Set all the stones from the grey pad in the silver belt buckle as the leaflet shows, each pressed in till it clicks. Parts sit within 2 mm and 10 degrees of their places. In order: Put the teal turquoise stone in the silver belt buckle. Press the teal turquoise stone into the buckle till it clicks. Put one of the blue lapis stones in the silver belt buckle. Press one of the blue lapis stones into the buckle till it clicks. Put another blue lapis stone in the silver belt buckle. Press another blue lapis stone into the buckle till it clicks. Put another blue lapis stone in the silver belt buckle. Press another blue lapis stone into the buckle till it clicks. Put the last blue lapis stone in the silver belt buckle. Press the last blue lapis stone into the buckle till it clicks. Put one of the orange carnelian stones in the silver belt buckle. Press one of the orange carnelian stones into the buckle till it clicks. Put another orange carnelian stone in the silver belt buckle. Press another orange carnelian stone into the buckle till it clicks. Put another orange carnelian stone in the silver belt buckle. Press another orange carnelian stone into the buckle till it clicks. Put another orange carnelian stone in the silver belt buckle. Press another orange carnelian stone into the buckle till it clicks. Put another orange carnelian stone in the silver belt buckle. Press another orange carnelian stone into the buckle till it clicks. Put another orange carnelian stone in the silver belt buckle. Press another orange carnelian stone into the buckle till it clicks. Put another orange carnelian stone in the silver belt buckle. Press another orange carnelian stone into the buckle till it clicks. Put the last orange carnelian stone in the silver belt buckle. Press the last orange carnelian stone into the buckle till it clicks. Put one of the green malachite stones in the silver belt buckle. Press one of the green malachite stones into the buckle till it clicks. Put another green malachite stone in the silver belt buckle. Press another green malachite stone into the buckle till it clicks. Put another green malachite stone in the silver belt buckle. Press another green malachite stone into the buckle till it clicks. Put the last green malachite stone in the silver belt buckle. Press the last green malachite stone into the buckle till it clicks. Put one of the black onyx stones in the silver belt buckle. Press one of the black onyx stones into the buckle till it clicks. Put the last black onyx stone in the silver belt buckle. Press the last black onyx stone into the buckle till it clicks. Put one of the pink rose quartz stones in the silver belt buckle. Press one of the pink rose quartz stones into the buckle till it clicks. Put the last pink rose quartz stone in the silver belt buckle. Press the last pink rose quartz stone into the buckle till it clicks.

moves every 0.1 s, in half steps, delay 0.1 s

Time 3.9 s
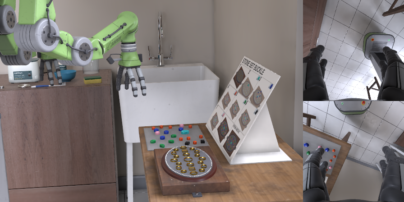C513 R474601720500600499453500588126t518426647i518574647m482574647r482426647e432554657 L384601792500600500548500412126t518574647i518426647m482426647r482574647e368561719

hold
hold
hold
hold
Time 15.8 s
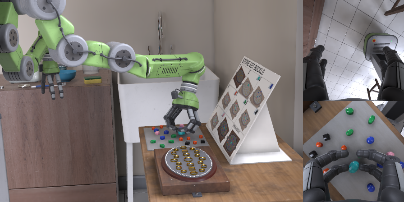C513 R517630674476591466418500558016t518483630i518516630m482519632r482481631e465559658 L384616792500600500547500412126t518574647i518426647m482426647r482574647e368576719

R499438438499468502500m500497499
R500448415499462502500i500501500
R501464400499460502500r500502499
R502480393499458502500m500497499r500503499
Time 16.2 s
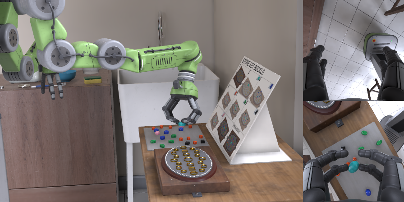C513 R518620658485591462407500536018t518483630i518517631m482518632r482481632e457557650 L384616791500600500547500412126t518574647i518426647m482426647r482574647e368576719

R503490392497458500500
R503496392497458500500m500497498r500503498
R502498393497458500500r500503498
R502500393497458500500r500504498
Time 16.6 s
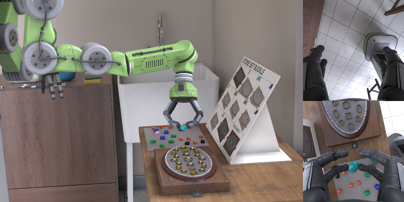C513 R519618636497591459400500507018t518483630i518517631m482518631r482481631e447559640 L384616791500600500547500412126t518574647i518426647m482426647r482574647e368576720

R502500393498460499500
R502500393498460499500m500497498
R500500395498460499500
R500500395497458500500m500496498r500504498
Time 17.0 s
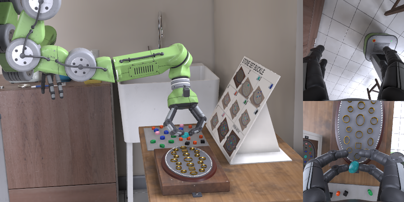C513 R520618614509591459403500478018t518483630i518517631m482518631r482482631e437562633 L384616791500600500547500412126t518574647i518426647m482426647r482574647e368576720

R502498396498458499500
R501500403498460499500
R501500413498460499500r500504498
R501504432498464499500
